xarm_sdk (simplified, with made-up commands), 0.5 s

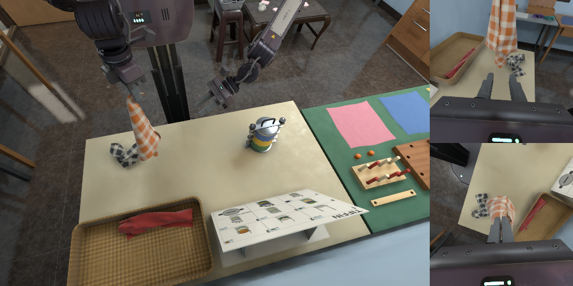R 392 -82 417, 0 0 -100, 86 51 0, 3. L 356 100 268, 20 -88 -43, -98 -22 -1, 30. Base. Camera 838 35 844, -49 13 -86, 24 97 1
right.set_servo_cartesian([391.7, -82.2, 416.9, 179.9, -0.1, 120.4])
right.set_gripper_position(21)
left.set_servo_cartesian([355.5, 99.7, 267.8, -178.6, -64.4, -78.8])
left.set_gripper_position(232)
base.move(0.0, 0.0, 0.0)

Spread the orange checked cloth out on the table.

right.set_servo_cartesian([391.9, -82.0, 416.9, 179.9, -0.1, 120.3])
right.set_gripper_position(0)
left.set_servo_cartesian([360.3, 48.2, 250.0, -179.9, -71.5, -62.2])
base.move(-0.2, 0.0, 0.0)
